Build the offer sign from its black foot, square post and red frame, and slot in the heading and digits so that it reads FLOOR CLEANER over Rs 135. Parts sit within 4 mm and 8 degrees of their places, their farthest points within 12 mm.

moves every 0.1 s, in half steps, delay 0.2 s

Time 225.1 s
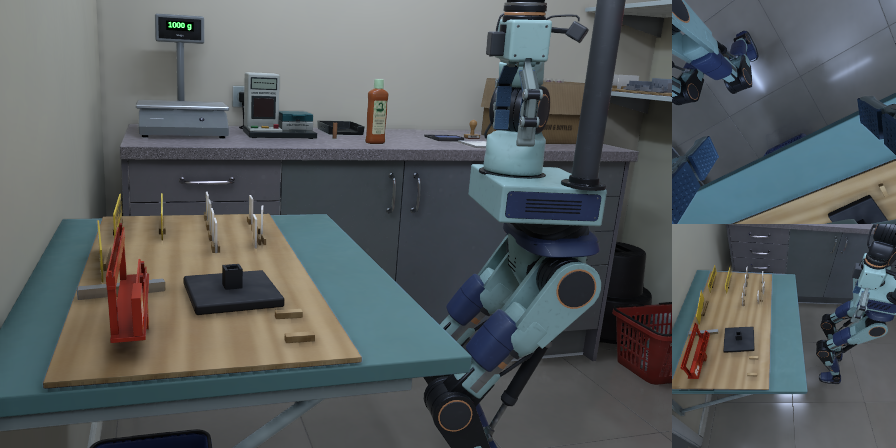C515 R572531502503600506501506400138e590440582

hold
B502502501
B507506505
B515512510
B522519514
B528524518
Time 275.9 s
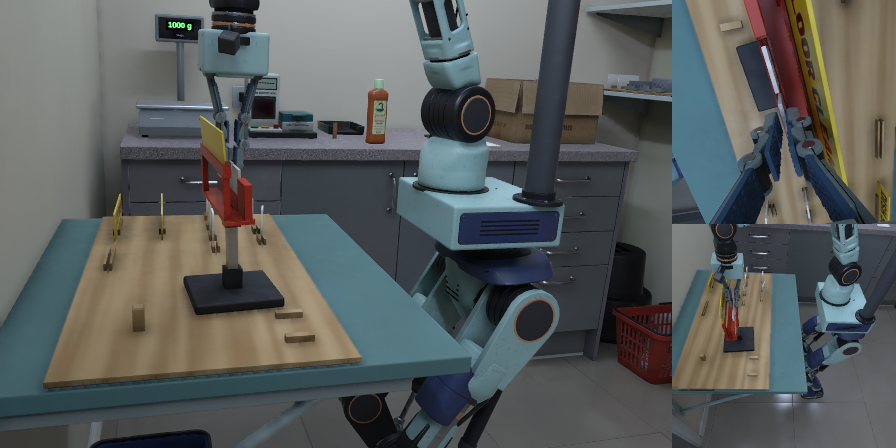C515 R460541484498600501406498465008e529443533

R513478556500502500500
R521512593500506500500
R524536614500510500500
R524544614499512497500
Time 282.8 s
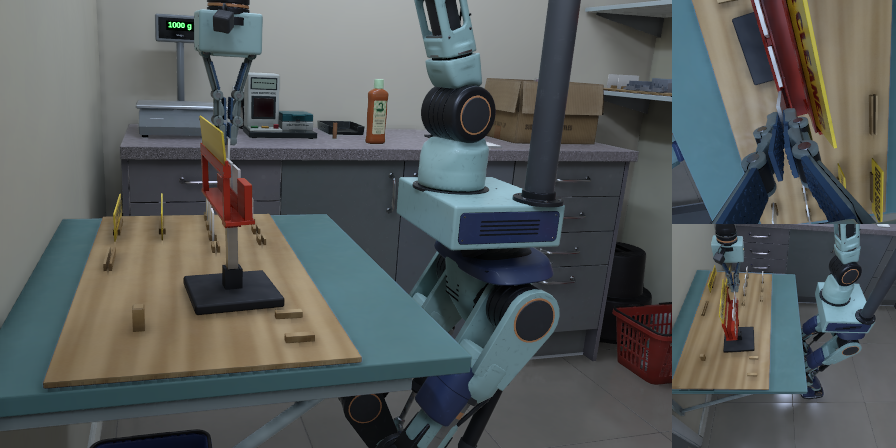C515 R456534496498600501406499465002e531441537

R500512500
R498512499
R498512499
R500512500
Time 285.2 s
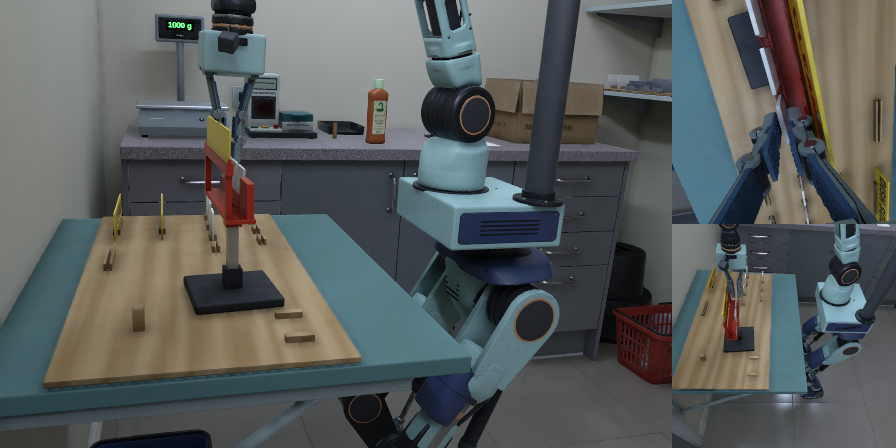C515 R457541497496600498407496464009e532441538

hold
hold
hold
R504480501
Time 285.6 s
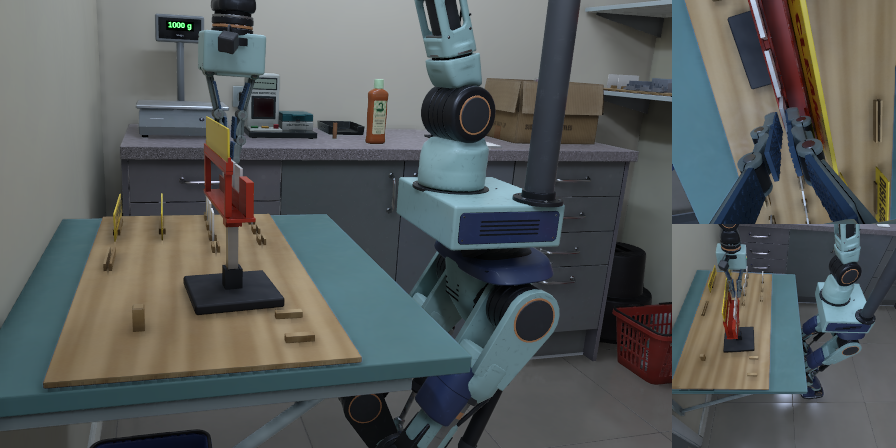C515 R456541497496600498407496464008e532441538

R511464504
R526466510
R536480513
R526490510
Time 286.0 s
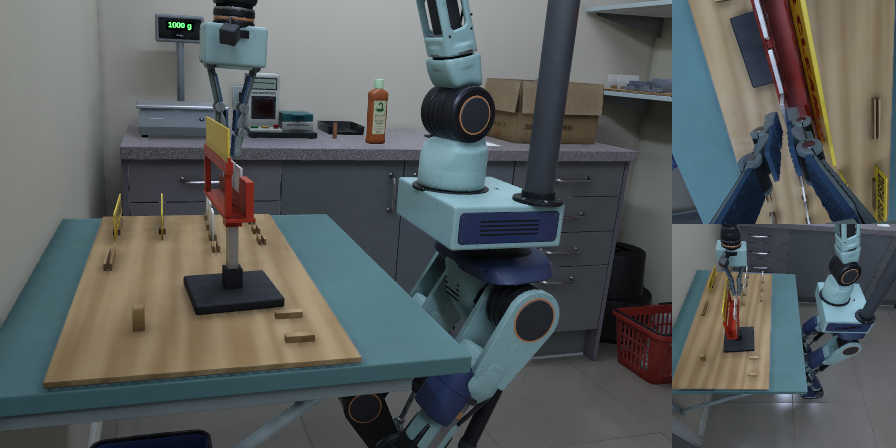C515 R458537497496600498407496464008e534440539

hold
R500502500
hold
hold
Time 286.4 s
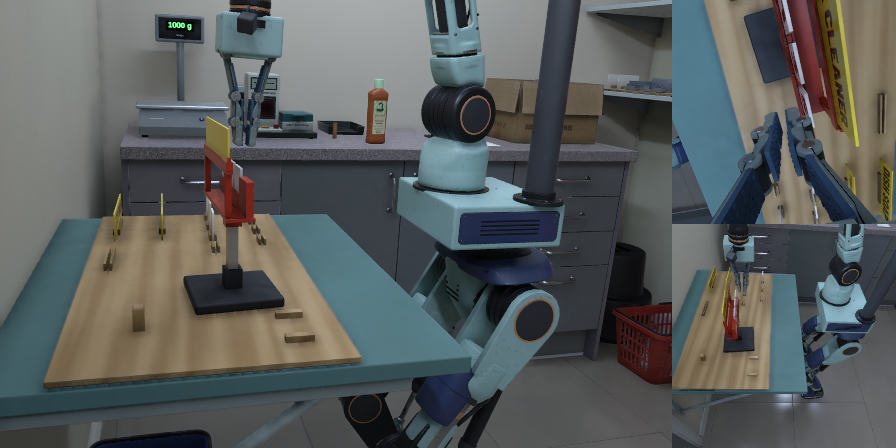C515 R463534499496600498407496464008e539439541

hold
R519492488500500500540
R541484475500500500540
R563476462500500500540
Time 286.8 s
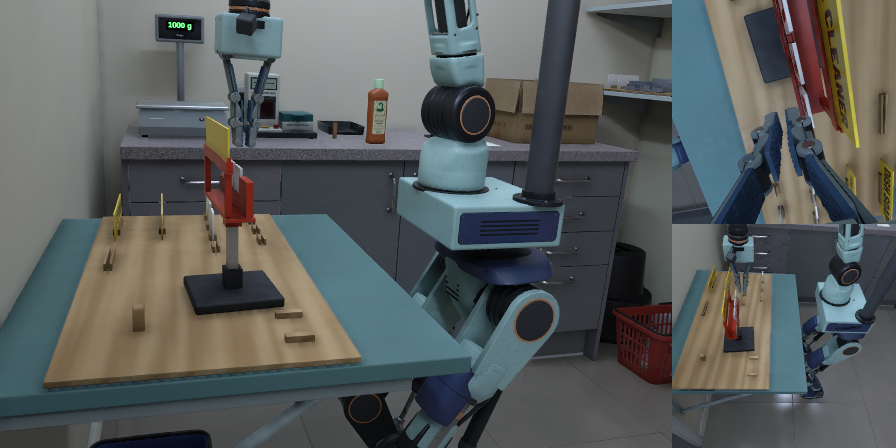C515 R463534499496600498407496464008e539439541

R574470455
R582470452
R580470453
R566476461500498500500
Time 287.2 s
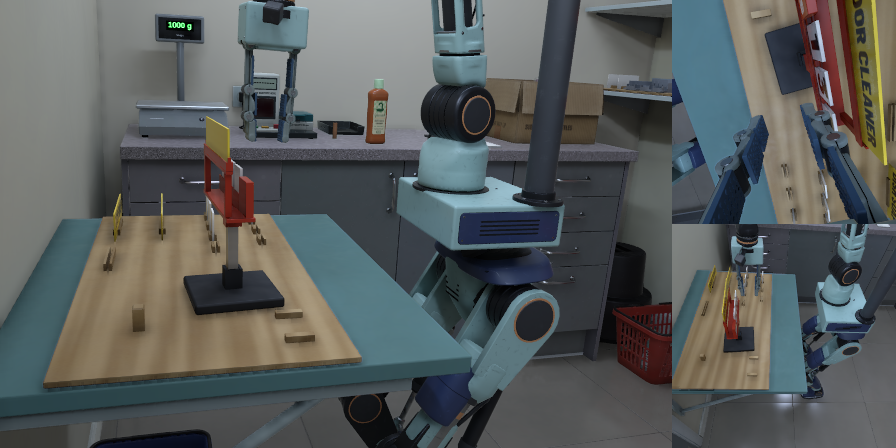C515 R475530492496600498407496464046e546437543

R547482473
R522492487
hold
R500500500
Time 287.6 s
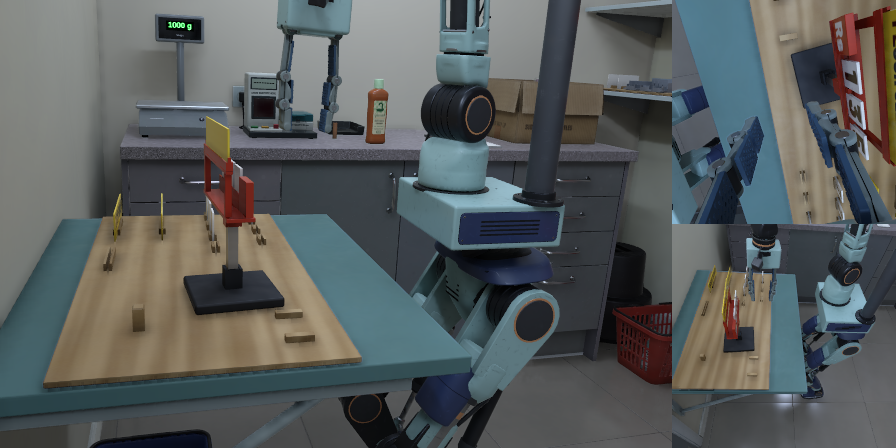C515 R489524483496600498407495464050e553436546

hold
hold
hold
hold
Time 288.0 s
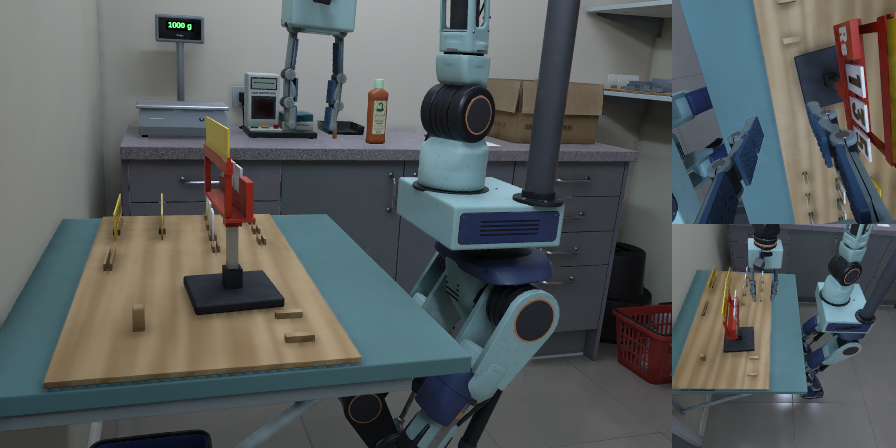C515 R490524483496600498407496463050e553436546

hold
hold
hold
hold
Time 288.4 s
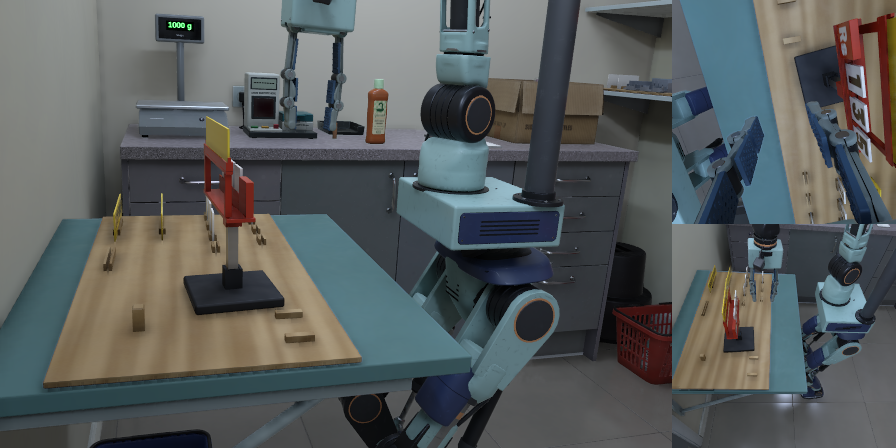C515 R490524483496600498407496463050e553436546

hold
hold
hold
hold
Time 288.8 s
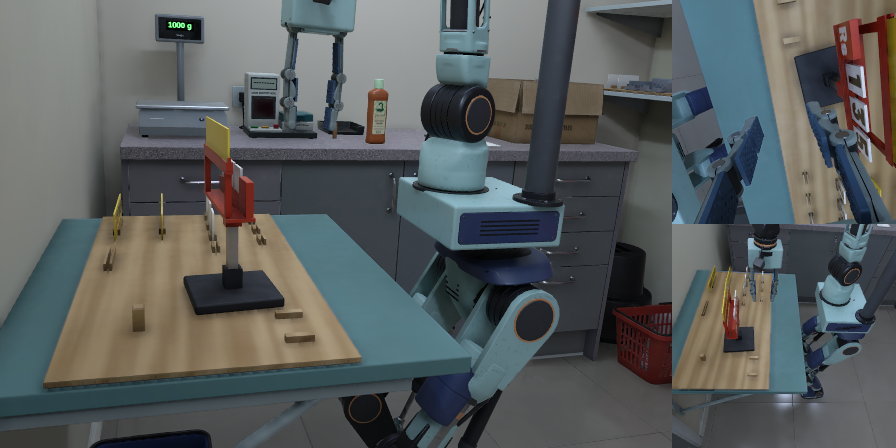C515 R490524483496600498407496463050e553436546

done
